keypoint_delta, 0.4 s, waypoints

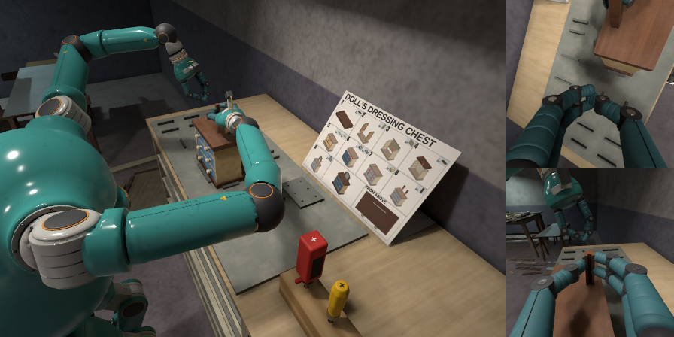R -111 467 943, -39 19 90, 91 -2 41, 8, tips 0 -13 145, 12 13 147, -12 12 147. L -181 477 1059, 42 91 -3, -68 29 -67, 0, tips 0 3 143, 12 -1 145, -12 1 144. Base. Camera 689, 0 60 80, 100 0 0

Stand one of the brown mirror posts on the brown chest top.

R500503500507499503493499497t500502499i500499499m500499499 L500500500497501497503499503t500487493i500511494m500509495 B500500500
